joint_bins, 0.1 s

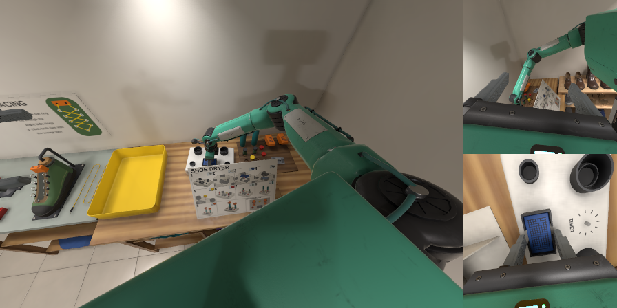R joints 74 24 -117 68 -90 46 -16, 660 -164 99, 7 12 -99, 89 -46 0, 51. L joints 33 43 2 122 131 -78 125, 431 205 663, -10 -99 -10, -92 13 -37, 110. Torso joints 852. Base. Head -27 52. Camera 124 -33 856, 54 -28 -79, -46 -89 0

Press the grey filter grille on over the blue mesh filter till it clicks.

131 138 127 138 126 128 128 77 128 128 128 128 128 128 128 255 128 128 128 128 128 128
